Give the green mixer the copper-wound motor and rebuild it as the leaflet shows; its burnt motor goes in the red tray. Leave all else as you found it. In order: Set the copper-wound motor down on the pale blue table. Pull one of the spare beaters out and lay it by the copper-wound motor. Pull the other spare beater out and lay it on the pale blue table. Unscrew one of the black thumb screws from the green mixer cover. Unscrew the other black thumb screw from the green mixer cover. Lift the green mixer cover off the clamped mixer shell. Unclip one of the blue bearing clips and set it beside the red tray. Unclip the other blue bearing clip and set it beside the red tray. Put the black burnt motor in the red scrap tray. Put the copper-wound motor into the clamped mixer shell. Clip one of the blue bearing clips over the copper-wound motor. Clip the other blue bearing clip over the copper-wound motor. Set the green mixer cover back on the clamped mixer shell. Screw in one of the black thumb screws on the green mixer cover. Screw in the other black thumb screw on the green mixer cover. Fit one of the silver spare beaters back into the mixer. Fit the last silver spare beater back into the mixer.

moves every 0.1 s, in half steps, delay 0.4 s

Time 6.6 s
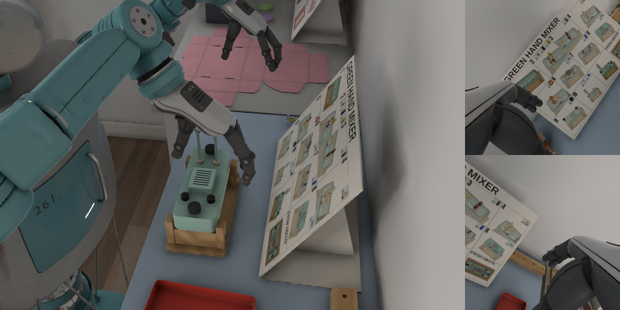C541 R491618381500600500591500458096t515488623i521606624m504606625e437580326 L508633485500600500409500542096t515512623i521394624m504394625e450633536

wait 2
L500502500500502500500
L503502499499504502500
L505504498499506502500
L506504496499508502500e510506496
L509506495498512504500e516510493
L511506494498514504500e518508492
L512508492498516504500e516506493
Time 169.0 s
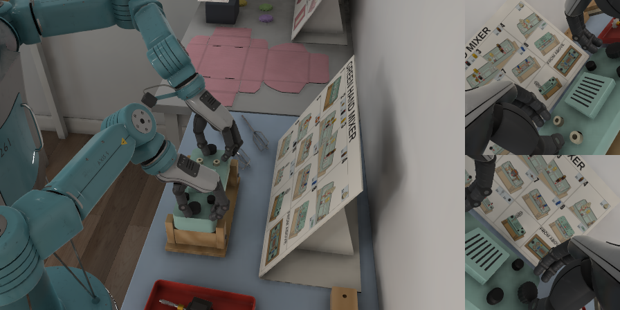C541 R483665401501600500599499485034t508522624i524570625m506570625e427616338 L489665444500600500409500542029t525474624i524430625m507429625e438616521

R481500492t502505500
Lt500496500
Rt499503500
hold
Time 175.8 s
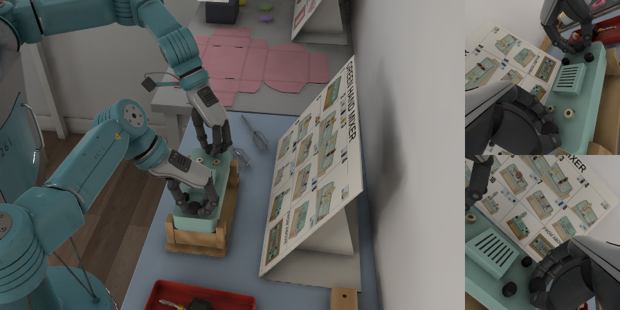C541 R480665404501600500599499484015t510532624i524561625m505563625e428616339 L487665447500600500429500571015t519470624i524438626m506441624e436617529

R501498498499496502500i500502500m500502500 L498498499502494501500t500501500i500498500m500499500
R499480497500494500500t500499499i499502500m500503500 L500482500t500501500i500498500m500498500
R499456497502490496500t500496499i499504500m500505500 L501460503500494500500t500504499i500495499m500496499
R496452494503474493500t503493500i499507500m500505500 L509458521498480499500t498506500i500494500m500491500
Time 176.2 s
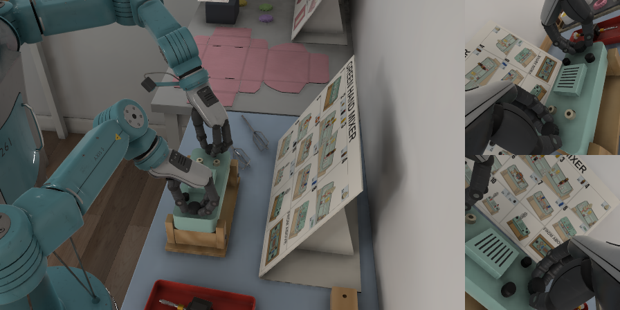C541 R480665403501600500599499485018t510530624i525562625m506564625e428616338 L487665447500600500428500570018t520472624i525437626m506440625e436617529

R496468488503456488500t504495501i500505500 L520474541497462501500t497504500i499495500
R496482483503446486500m501501500 L527486550497452503500t496501500
R496484483504444484500t502500500 L527488550497450501500m500499500
R496482483504444484500e444506451 L521492543498458499500e492484514
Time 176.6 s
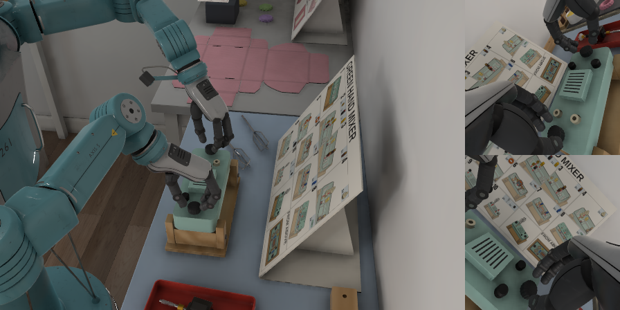C541 R480659403502600501600498492025t510527623i524566625m506568625e427615337 L487659448500600500425500566025t520474624i525433625m506436625e436615529

R496484483504444484500t501500500e449504460 L515494532498468499500
R497486486505454487500e460506471 L508496516500482500500
R498490488504466491500e471506480 L504500506500494500500
R499494493502480496500e485502490
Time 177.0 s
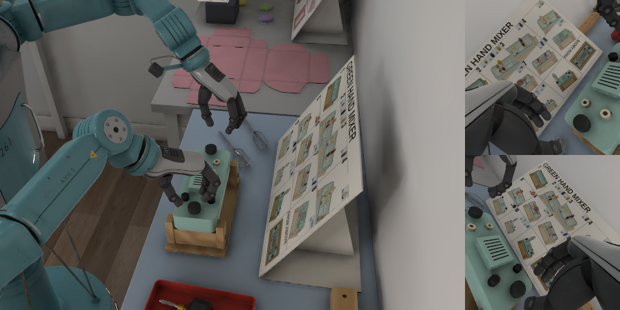C541 R479655400512599505594487531032t514523624i524570625m506570625e417616326 L492656458500600497407501537032t516477624i524429626m506429625e435612532

R499498497501492498500
R500500500500498500500
hold
hold
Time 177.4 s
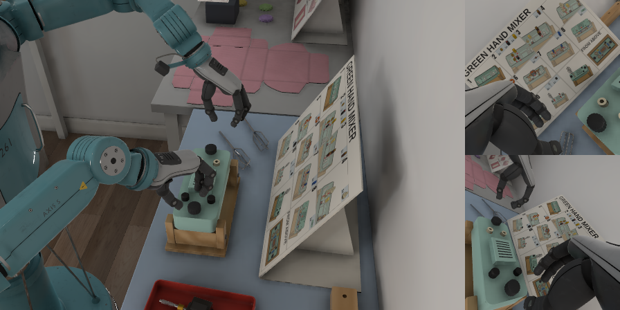C541 R479652397517598512579479557032t515523624i524570625m507570625e408617320 L494656461500600497403501526032t516477624i524429626m506430625e434610533

hold
Lt500503501i500497501m500502499
Lt499512502i498486502m499514490
Lt499524502i495474501m499522474
Lt500529498i493472497m500523458
Lt501523497i494481496m501512464
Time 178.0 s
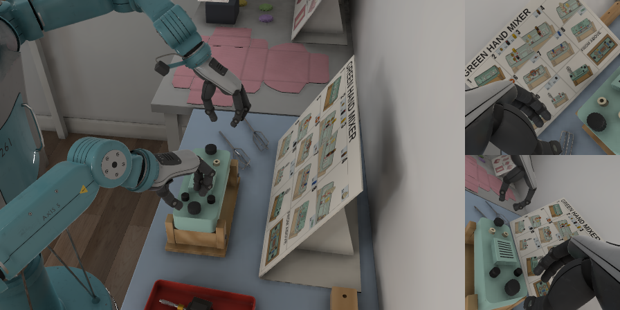C541 R479652397517598513578479558032t515523624i524570625m507570625e408617319 L494656461500600497404501526032t516477624i524429626m506430625e434610533

Li498491497m500503481
Li498495498m501501494
Lm501500496
hold
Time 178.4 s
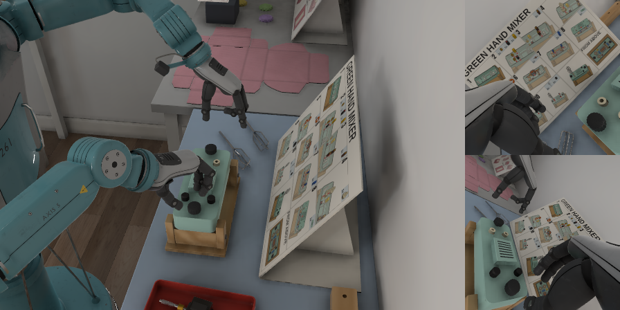C541 R479652397517598513578479558032t515523624i524570625m507570625e408617319 L494656461500600497404501526057t515501626i519403627m505453597e434610533

L501500503500498500500t500491502i500505501m500499498
L507504514499492502500t500485502i500510501
L514508525499484502500t500485499i500510500
L518510535498478499500t499489494i500506498
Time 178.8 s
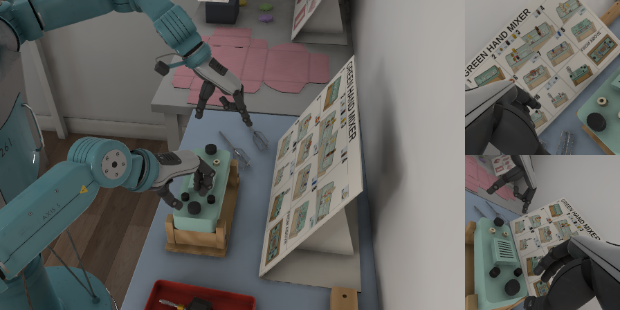C541 R479652397517598513578479558032t515523624i524570625m507570625e408617319 L494656461500600497404501526070t516512623i515397625m506457576e434610533

L521510543498474499500t499490487i500507490
L525512549497470501500t500489485i500511483
L528514554497466501500t501490488i501510484
L531518562498460499500t501488494i501510492
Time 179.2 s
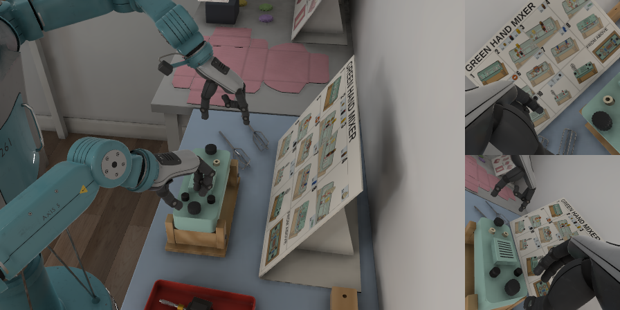C541 R479652397517598513578479558032t515523624i524570625m507570625e408617319 L495656463499600496402500521051t516498624i515408626m506456574e434611534

L535518568498458499500i501510498
L537520569497456501500i501510499e499504502
L534524566497458501500t501494500i501505500e501504498
L529534557500464500500t500502499i500502499
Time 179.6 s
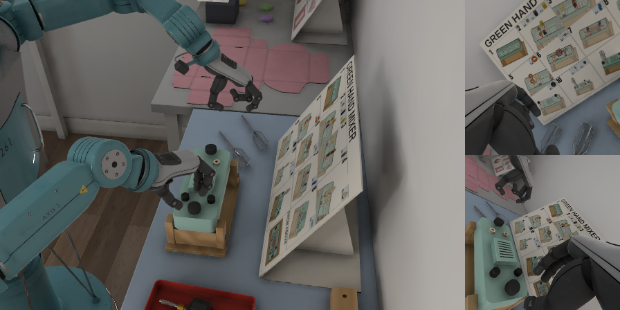C541 R479652397517598513578479558032t515523624i524570625m507570625e408617319 L500659474500600494400500499030t516484609i516422610m506456574e433613536

L522542546500472500500t500506500i500501500
L516548530500480500500t500501500i500502500
L510548519500488500500t500497500
L504544510500494500500t501495500i500501500
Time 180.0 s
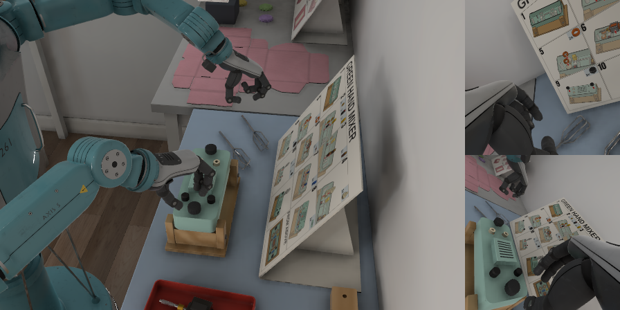C541 R479652397517598513578479558032t515523624i524570625m507570625e408617319 L508663488502600492405499468015t517475607i517433608m506456574e432614537

R500500500 L502536505i500501500
L500530500t501494498i501506498m500500498
L500520500t500498500i500501500m500501500
L500510500t500501500i500498500m500500501
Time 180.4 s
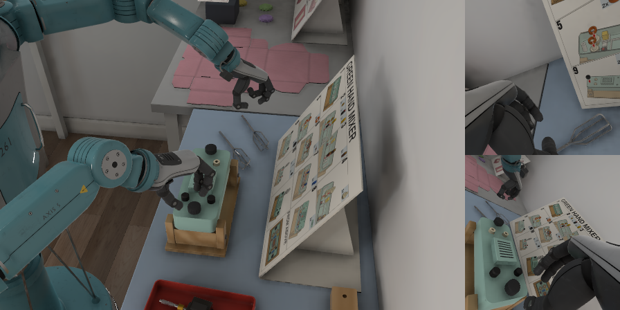C541 R479652397517598513578479558032t515523624i524570625m507570625e408617319 L512673495502600492412498453016t517476607i517434608m506456574e433619536

Lt500501501m500500501
hold
hold
L500518500500502500500
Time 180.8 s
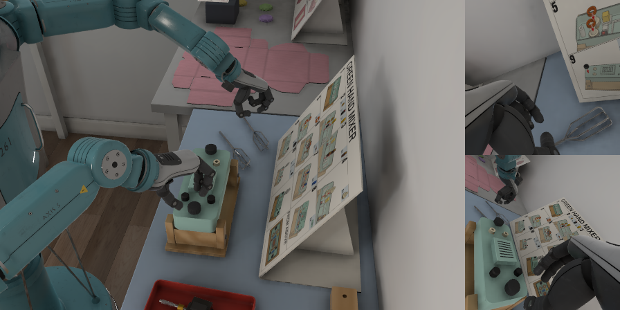C541 R479652397517598513578479558032t515523624i524570625m507570625e408617319 L512680496502600492412499453009t518471606i518437607m506457573e433623536

L498538499500504500500e500512500
L498550499500504500500
L499548497500504500500
L499542497
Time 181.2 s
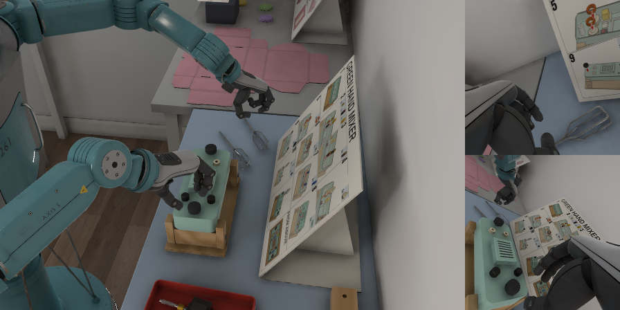C541 R479652397517598513578479558032t515523624i524570625m507570625e408617319 L512680496503600492412499453011t518472607i518434607m506457574e433623536

L500532500
L500520500
hold
hold
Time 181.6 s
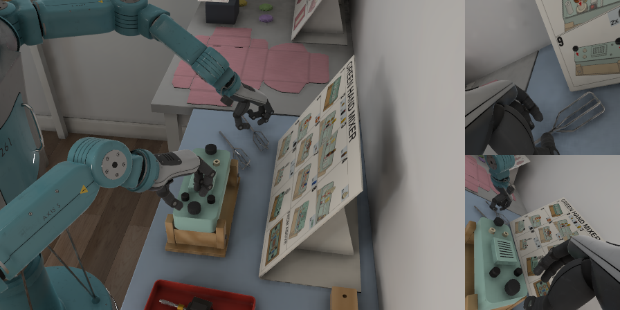C541 R479652397517598513578479558032t515523624i524570625m507570625e408617319 L512690496502600492411499455011t518472607i518434607m506457574e433627535

hold
Lt500495500i500504501
hold
Li500505500
Li501506500
Lt500499500i501506500
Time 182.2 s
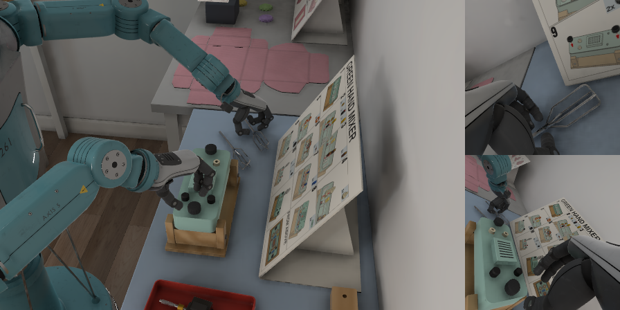C541 R479652397517598513578479558032t515523624i524570625m507570625e408617319 L512693495502600492411499455011t518472607i518434607m506457574e433629535

Lt500498500i501505500
Lt500497500i500506500
Li500505500
Lt500497499i500504499
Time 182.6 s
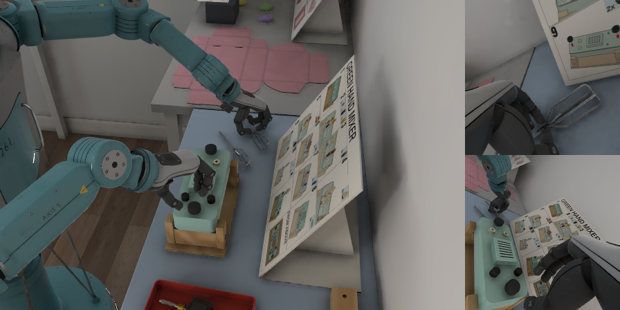C541 R479652397517598513578479558032t515523624i524570625m507570625e408617319 L512693496502600492411499455004t518467607i518440608m506457574e433629535

Lt501499498i501503498
Lt501492495i502509494m500500498
Lt502486491i503514490m500500497
Lt502485490i503515489m500500497
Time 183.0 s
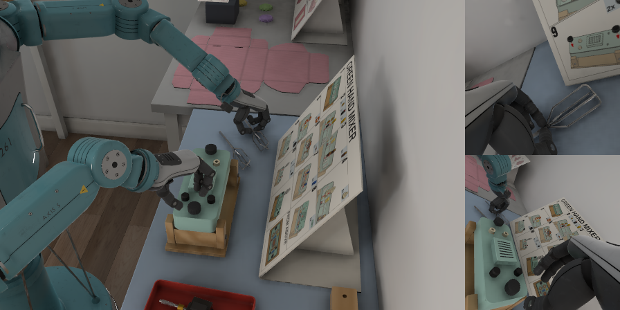C541 R479652397517598513578479558032t515523624i524570625m507570625e408617319 L512693496502600492411499455000t518464607i519446609m506457574e433629535

Lt502484491i503516489m500500497
Lm500500497
Lm500500497
Lm500500497
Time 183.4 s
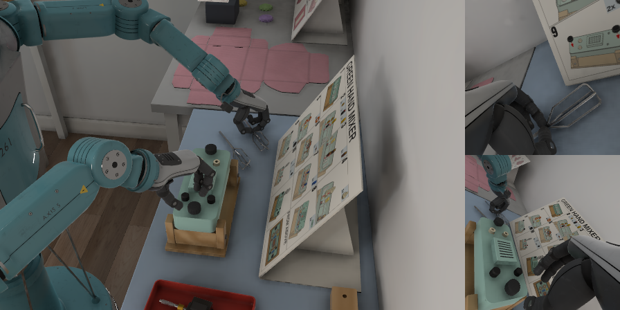C541 R479652397517598513578479558032t515523624i524570625m507570625e408617319 L512693496502600492411499455000t518463605i520448607m506457572e433629535

L500486500
L500460500m500500497
L498432495494500498500e496464516
L491410485487500495500e489456526
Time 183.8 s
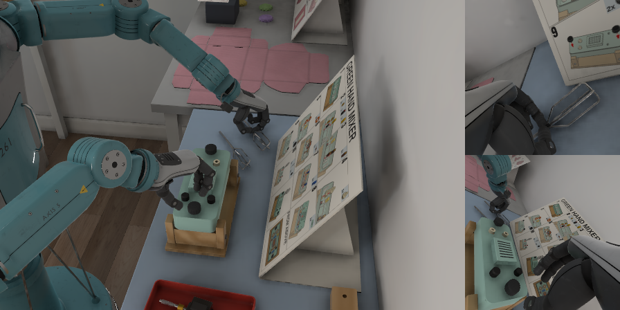C541 R479652397517598513578479558032t515523624i524570625m507570625e408617319 L512693496502600492411499455000t518462605i519449608m506457568e433629535

L479408472476500490500m500499498e483466536
L469418453462500487500e476482544
L461432443453500483500e470498548
L458442438447500481500e469508546
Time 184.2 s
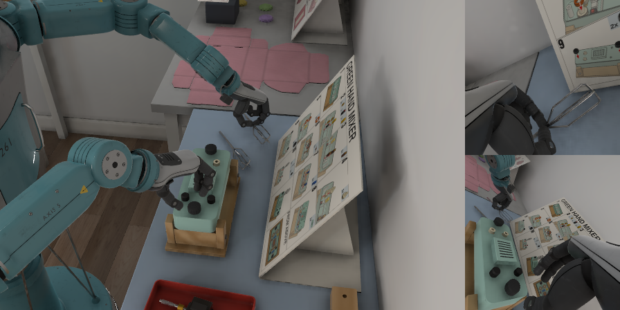C541 R479652397517598513578479558032t515523624i524570625m507570625e408617319 L512686495503600491411499455000t518462605i519449608m506456565e433625536

L457448435445498480500
L456450433445498482500
L456450433447500481500
L458450433447500481500
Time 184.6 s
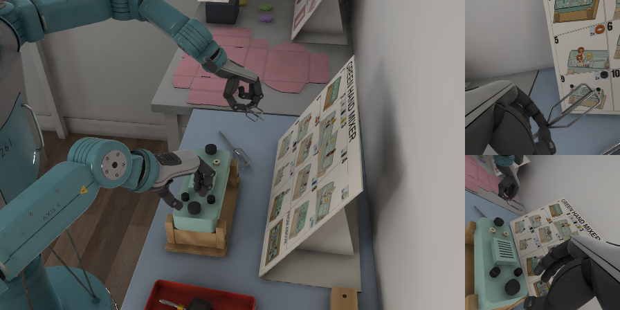C541 R479652397517598513578479558032t515523624i524570625m507570625e408617319 L506668485513594467410496456000t518462605i519449608m506456563e428621545

L458452433445500480500
L459452431445500480500
L465458427447500481500e500560483
L478470422449500482500
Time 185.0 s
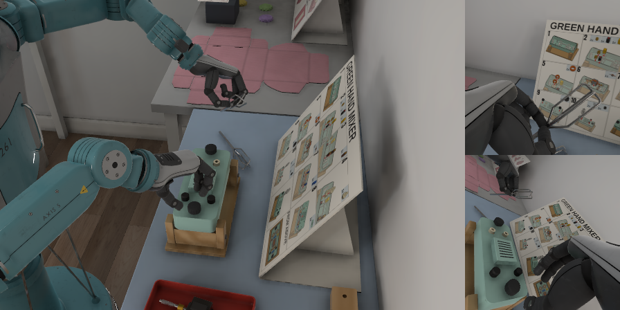C541 R479652397517598513578479558032t515523624i524570625m507570625e408617319 L497656470525571434410492457000t518462605i519449608m506456563e423625552

L496486421451500482500e508602438
L514500422457498485500e500624416
L521516437466498488500e489616416
L517528459480498492500e479588435
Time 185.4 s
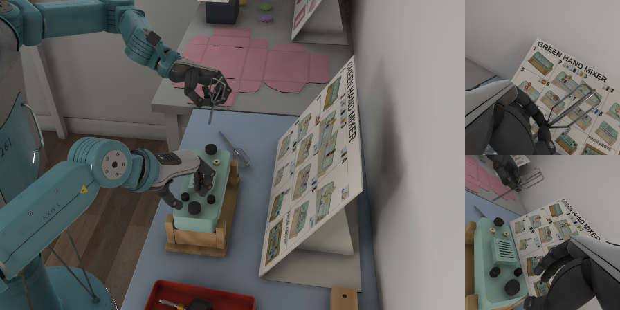C541 R479652397517598513578479558032t515523624i524570625m507570625e408617319 L489644454533537413409489461000t518462605i519449608m506456563e421636552

L508526481e479556461
L502512494e490524483
L501504498498500499500e498508495
hold
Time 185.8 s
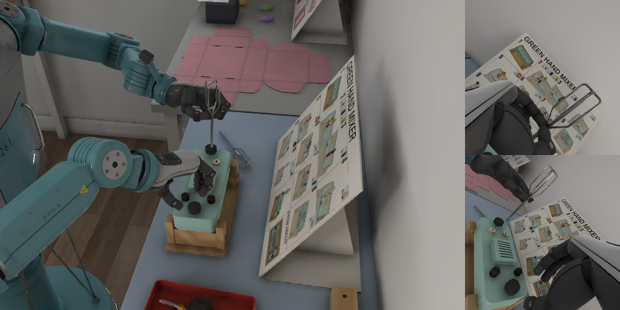C541 R479652397517598513578479558032t515523624i524570625m507570625e408617319 L490642438535505407407487464000t518462605i519449608m506456563e421658537

hold
L500500500503500497500
L502502501507500494500
L502506501
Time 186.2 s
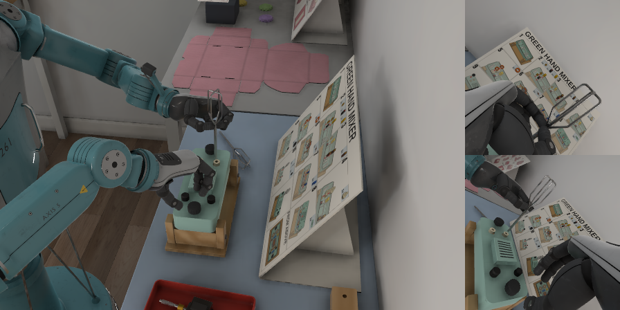C541 R479652397517598513578479558032t515523624i524570625m507570625e408617319 L491645436536500407407488464000t518462605i519449608m506456563e419666532

L502510501
L500514500
L500514500
L500510500501500498500e491512494
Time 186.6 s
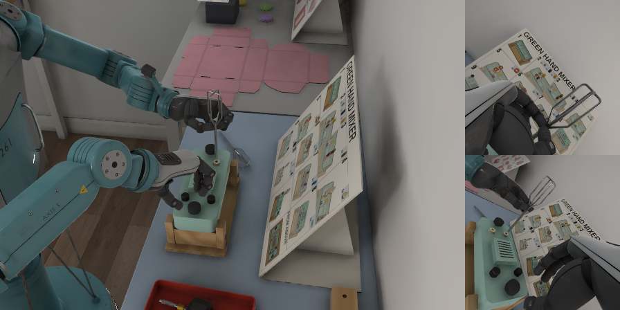C541 R479652397517598513578479558032t515523624i524570625m507570625e408617319 L491645436536501407407491464000t518462605i519449608m506456563e419666532

hold
L500500500
hold
L500500500i504516487
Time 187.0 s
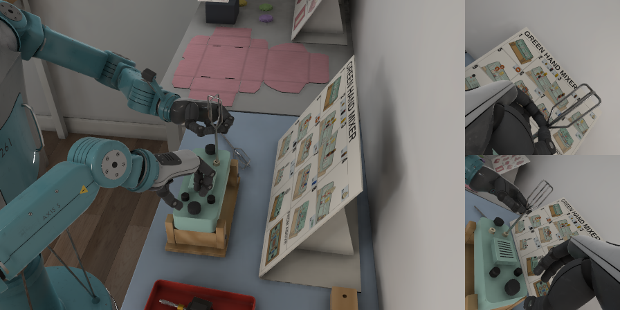C541 R479652397517598513578479558032t515523624i524570625m507570625e408617319 L491648436536502407407491464000t518462605i519449608m506456563e418667532

L500506500
L500512500
L500516500
L500520500
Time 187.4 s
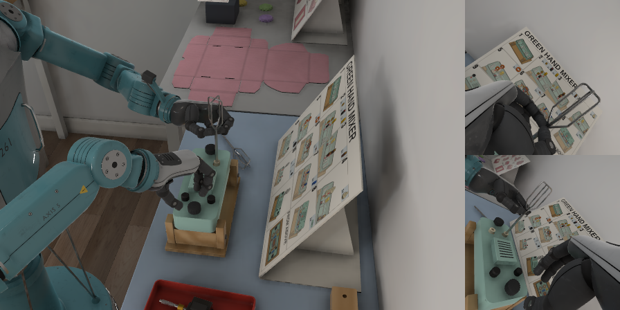C541 R479652397517598513578479558032t515523624i524570625m507570625e408617319 L491649436536502407407492464000t518462605i519449608m506456563e417668531

L502520501
L502520501t503485492
L502522501
L502524501
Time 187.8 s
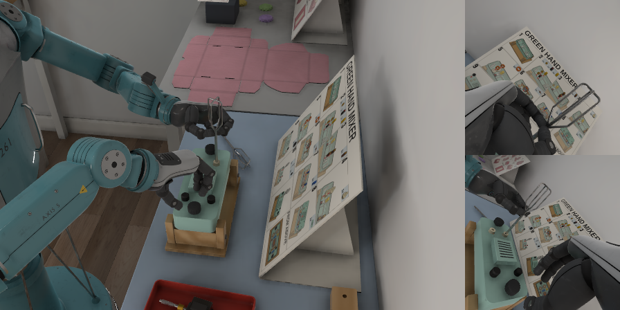C541 R479652397517598513578479558032t515523624i524570625m507570625e408617319 L491650436536502407407493464000t518462605i519449608m507456563e416669531

hold
hold
hold
hold
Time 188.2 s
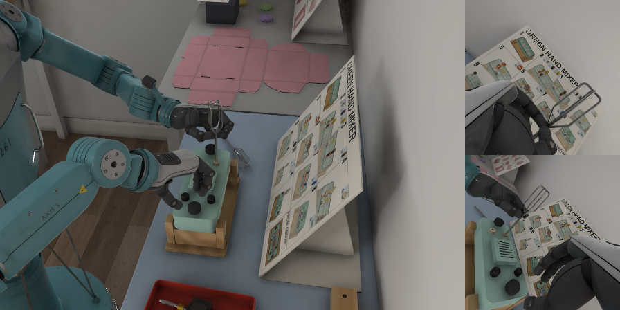C541 R479652397517598513578479558032t515523624i524570625m507570625e408617319 L491651436536501407407493464000t519463605i519449608m507456563e415670530

L499508502t501488494i503513491
L500504500t500496498i501505497
L502500501t500501500i500499500
L498496504t500501500
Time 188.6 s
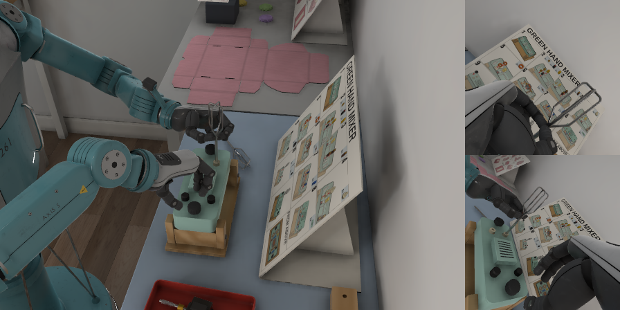C541 R479652397517598513578479558032t515523624i524570625m507570625e408617319 L491652436536501407407493464000t519463605i519449608m507456563e415671530

L490496524t500502500i500498500
L483496547502500501500t501502500i500498500e480488548
L477500568506500502500t500506500i499493500m500500502e476474570
L478502575511500505500t499510502i498488500m500501506e477460579
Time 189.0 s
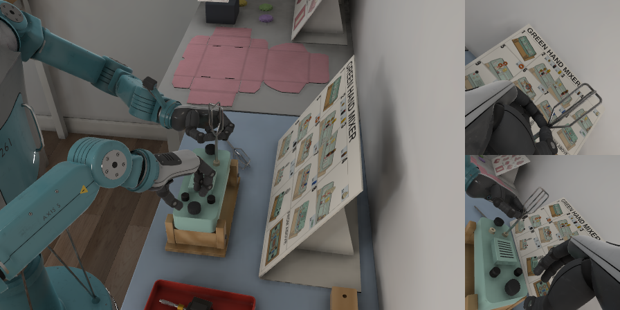C541 R479652397517598513578479558032t515523624i524570625m507570625e408617319 L491652436536502407407492464000t519464606i519448608m507456563e415670530

L492506562527500513500t498507502m500502507
L507512546544500520500t498501500m500501507
L517514539552498521500t499498499m500500505
L518516535552498521500
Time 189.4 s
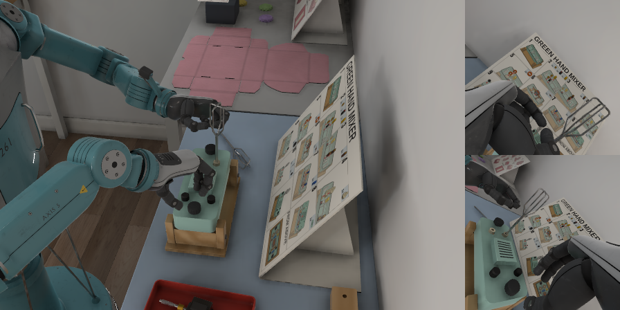C541 R479652397517598513578479558032t515523624i524570625m507570625e408617319 L487652447536505407407492463004t519469606i519443608m507456564e412668540

L519516534553500524500m500499502
L519516534553500524500i500500499e537428493
L520516532553500524500e537434483
L520516532552498521500e537446474
